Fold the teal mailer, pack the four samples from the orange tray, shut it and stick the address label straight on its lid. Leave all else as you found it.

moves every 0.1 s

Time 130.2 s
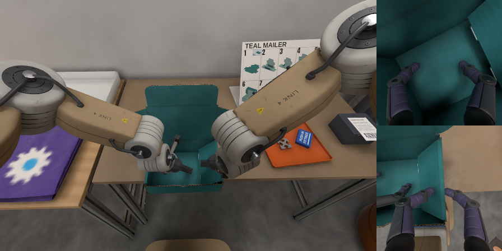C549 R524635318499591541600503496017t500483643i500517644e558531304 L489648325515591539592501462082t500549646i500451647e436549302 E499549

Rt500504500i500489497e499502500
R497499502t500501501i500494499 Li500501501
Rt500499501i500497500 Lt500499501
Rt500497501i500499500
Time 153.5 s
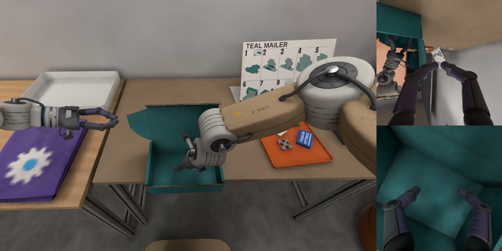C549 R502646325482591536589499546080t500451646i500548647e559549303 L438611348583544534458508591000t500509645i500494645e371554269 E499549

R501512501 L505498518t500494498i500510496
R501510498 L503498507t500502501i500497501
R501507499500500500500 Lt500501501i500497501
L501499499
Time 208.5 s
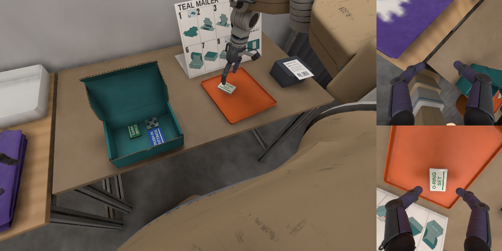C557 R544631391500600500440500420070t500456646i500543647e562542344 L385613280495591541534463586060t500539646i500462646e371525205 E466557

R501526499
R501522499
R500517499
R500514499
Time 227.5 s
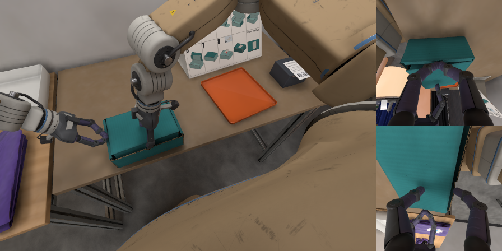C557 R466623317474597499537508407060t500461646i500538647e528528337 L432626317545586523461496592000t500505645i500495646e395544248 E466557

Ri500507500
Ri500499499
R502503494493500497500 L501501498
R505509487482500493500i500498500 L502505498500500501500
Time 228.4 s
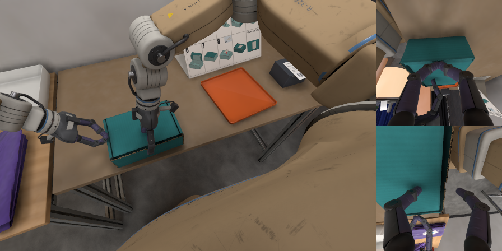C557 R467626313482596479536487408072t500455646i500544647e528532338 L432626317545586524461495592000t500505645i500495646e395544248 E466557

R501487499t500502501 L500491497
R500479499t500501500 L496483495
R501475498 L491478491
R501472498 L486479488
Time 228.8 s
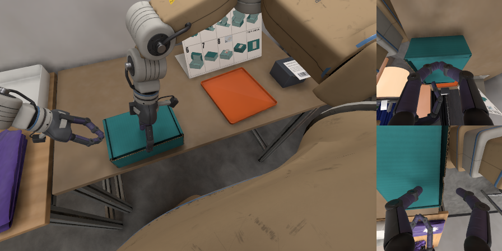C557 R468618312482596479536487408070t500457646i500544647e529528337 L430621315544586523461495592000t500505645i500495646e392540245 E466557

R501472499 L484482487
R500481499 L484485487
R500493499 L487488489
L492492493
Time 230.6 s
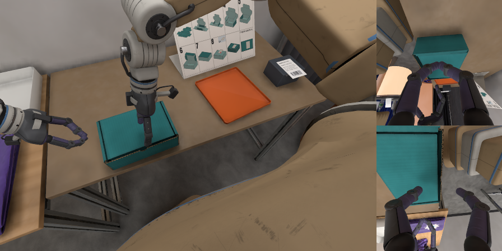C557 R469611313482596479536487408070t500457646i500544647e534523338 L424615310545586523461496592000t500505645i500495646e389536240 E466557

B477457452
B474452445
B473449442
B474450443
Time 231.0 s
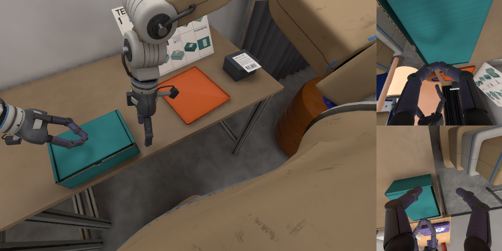C557 R468611313482596479536487408070t500457646i500544647e531523337 L423614310545586523461495592000t500505645i500495646e386536239 E466557

B476455448
R499499498500500499500 B479461455
B485472467
B491483481
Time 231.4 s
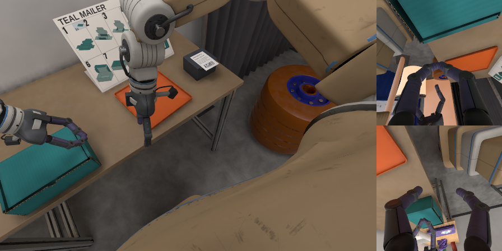C557 R467611312482596479536486408070t500457646i500544647e529523337 L422614310544587523461495592000t500505645i500495646e385536239 E466557

hold
hold
hold
hold
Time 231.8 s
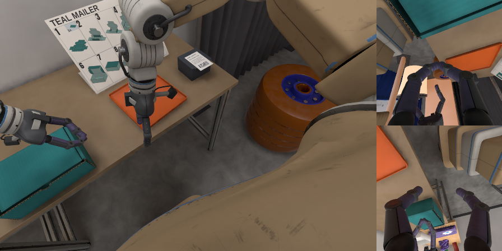C557 R468611313483596479536486408070t500457646i500544647e531523337 L423615310545586523461496592000t500505645i500495646e387536240 E466557

R503498500
hold
hold
hold
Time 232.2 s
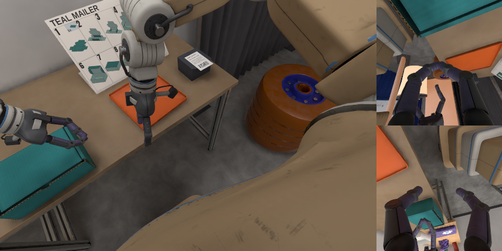C557 R468611313482596479536486408070t500457646i500544647e531523337 L423614310545586523461495592000t500505645i500495646e386536240 E466557

hold
R503499501501500501500
R512500512505498504500t500508500i500489499
R522501526509497507500t500505500i500495500
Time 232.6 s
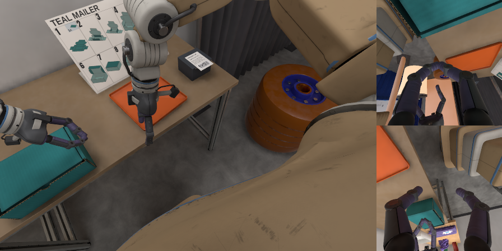C557 R470612315481596482538490408067t500458646i500542647e534523338 L423615310545586523461495592000t500505645i500495646e387536240 E466557

R530502536512495510500t500505500i500495500
R534503541514494512500t500505500i500494500
R537504545516494513500t500514498i500480496
R540504548517494513500t500509500i500490500e566511502
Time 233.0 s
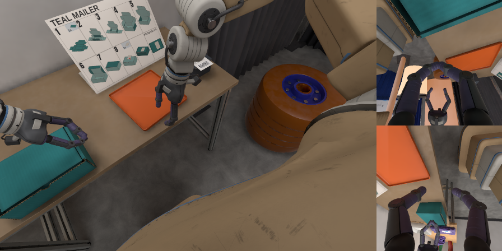C557 R482613333465594498544515412047t500467646i500531646e556525343 L423614310545586523461495592000t500505645i500495646e386536240 E466557

R540504548517494513500t500507499i500491499e571517496
R539504548517494514500t500513497i500484496e571522488
R540506549518494514500t500504501i500497501e568525481
R539507548518494514500t500502502e561525476
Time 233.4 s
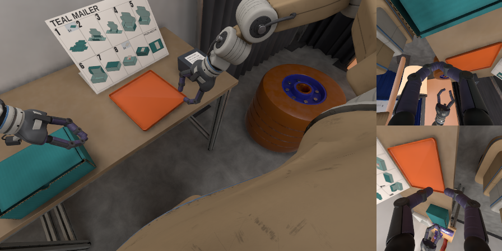C557 R498615354447583516546544423019t500480644i500516644e586533338 L423615310545586523461496592000t500505645i500495646e386536240 E466557

R534507543516495513500t500504500i500494500e546524476 Le502501502
R532509540515495512500t500499500i500503501e533521479
R530509537514495511500e520517485
R529510536513495510500t500496501
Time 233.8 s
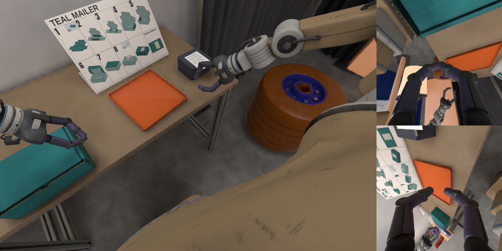C557 R510618370434570527542564436020t500480645i500517645e601541329 L423614310545586523461495592000t500505645i500495646e386536240 E466557

R527510535513496510500
R527511535513496511500
R525510532512496510500
R522509528511496509500
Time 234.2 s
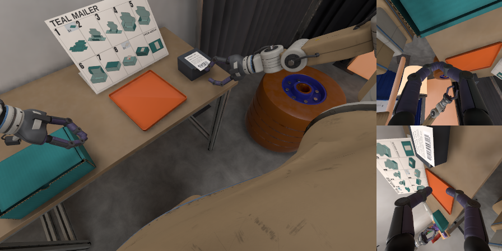C557 R523624388422553534535581454028t500477646i500522646e601547328 L423615310545586523461495592000t500505645i500495646e386536240 E466557

R517506523509497507500
R513505517507498506500
R507502508504499503500
R503500502502500501500
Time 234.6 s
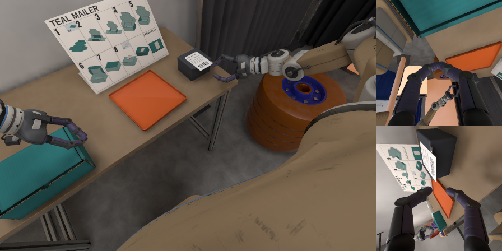C557 R529627395417543535530588463028t500477646i500522646e597555330 L423615310545586523461496592000t500505645i500495646e386536240 E466557

hold
hold
R499498498
hold
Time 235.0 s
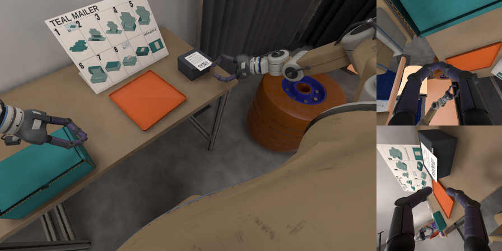C557 R529627396417543536530588464028t500477646i500522646e596555330 L423615310545586523461496592000t500505645i500495646e386536240 E466557

R497500502
R494504509
R491507514t500502499i500497499
R489507516t500509497i500486496
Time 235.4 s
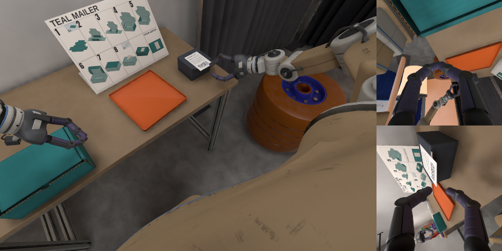C557 R527629399417543536530588464027t500477646i500522646e592559331 L423615310545586523461496592000t500505645i500495646e386536240 E466557

R489505515t500504499i500495499
R490502512t500510497i500485495
R491500510t500496502i500506502
R492498508t500496502
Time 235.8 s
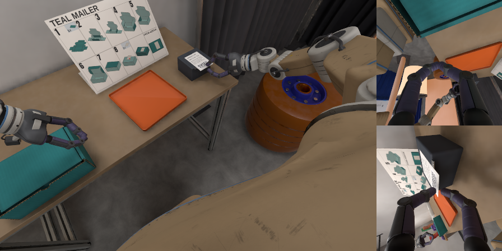C557 R523631406417543535530588464008t500486644i500510643e584565333 L423615310545586523461495592000t500505645i500495646e386536240 E466557

R494498504
R497497501
Ri500502501
hold
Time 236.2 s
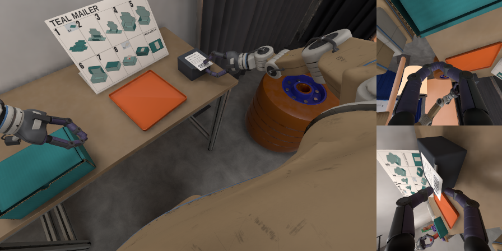C557 R522631407417543536530588463023t500480646i500520646e582566333 L423615310545586523461496592000t500505645i500495646e386536240 E466557

Rt500505500i500496500
Ri500495500
Rt500505500i500495500
Rt500505500i500495500
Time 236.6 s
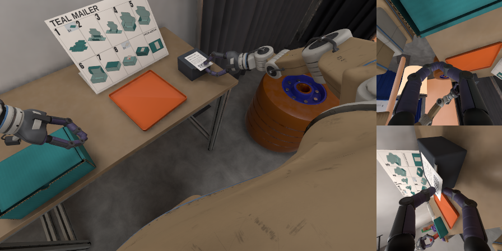C557 R522631407417543536530588463014t500485646i500516647e582566333 L423615310545586523461496592000t500505645i500495646e386536240 E466557

Rt500505500i500495500
Rt500505500i500495500
Rt500505500i500495500
Rt500505500i500495500
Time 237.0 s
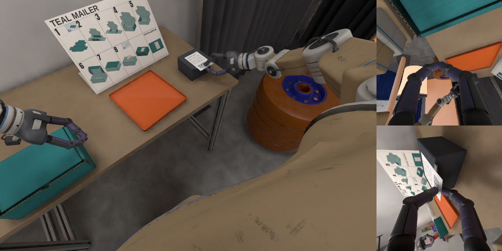C557 R522631407417543536530588463001t500491646i500510647e582566333 L423615310545586523461496592000t500505645i500495646e386536240 E466557

Rt500505500i500495500
Rt500501500i500497500
Rt500509495i500485492
Rt500519489i500471482
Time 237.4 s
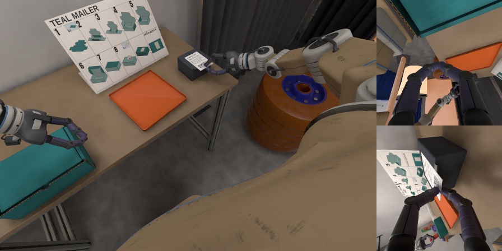C557 R522631407417543536530588464000t500493646i500507646e582566333 L423615310545586523461496592000t500505645i500495646e386536240 E466557

Rt500526483i500463473
Ri500465475
Ri500465475
Rt500524485
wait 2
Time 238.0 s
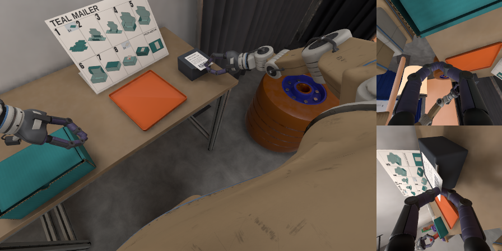C557 R522631407417542536529588464000t500495645i500506646e582566333 L423615310545586523461496592000t500505645i500495646e386536240 E466557

R501494497
R502490496
R503487495
R504484494
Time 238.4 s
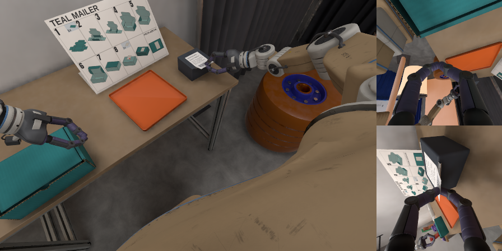C557 R522628407417543536530588464000t500495645i500505645e585563334 L423615310545586523461496592000t500505645i500495646e386536239 E466557

R502479494
R502477495
R503475494
R504474493
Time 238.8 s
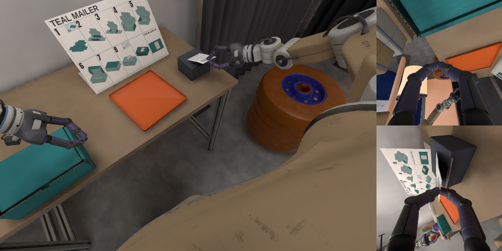C557 R523620405417543536530588464000t500495645i500505645e591554333 L423615310545586523461496592000t500505645i500495646e386536240 E466557

R503475493
R503477494
R502486495
R500493497
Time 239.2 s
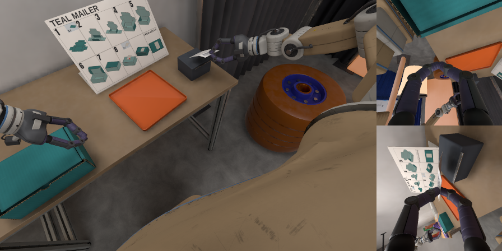C557 R525612403417543536530588464000t500495645i500505645e597547331 L423615310545586523461496592000t500505645i500495646e386536240 E466557

hold
hold
hold
hold
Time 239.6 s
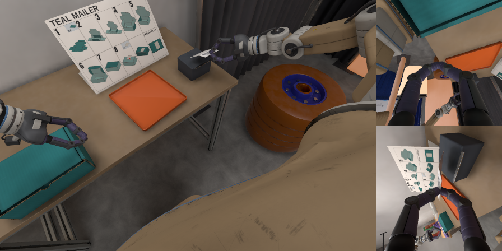C557 R525612403417543536530588463000t500495645i500505645e597547331 L423615310545586523461496592000t500505645i500495646e386536240 E466557

R500497498
hold
hold
hold
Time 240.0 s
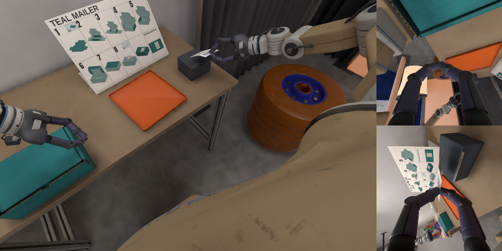C557 R525611403417543536530588463000t500495645i500505645e597547331 L423615310545586523461496592000t500505645i500495646e386536240 E466557

B500503501
B499513504
B499528508
R497495496 B499542512
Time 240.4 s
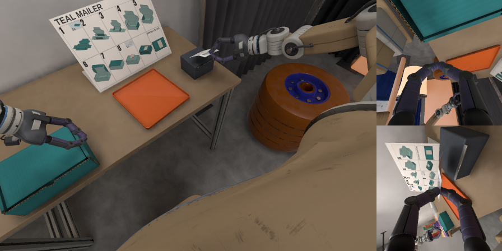C557 R524612403417543536529588463000t500495645i500505645e595547330 L422614309544587523461496592000t500505645i500495646e383536238 E466557

B499551515
B498558517
B498560517
B498557516
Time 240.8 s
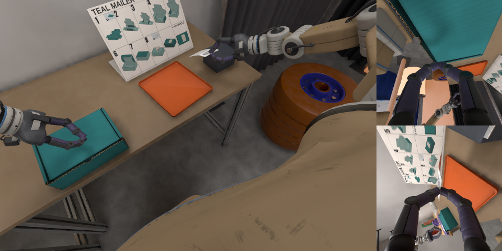C557 R525611403417543536530588464000t500495645i500505645e597547331 L422615310545586523461496592000t500505645i500495646e386536239 E466557

B498550515
B498537512
B499525507
hold
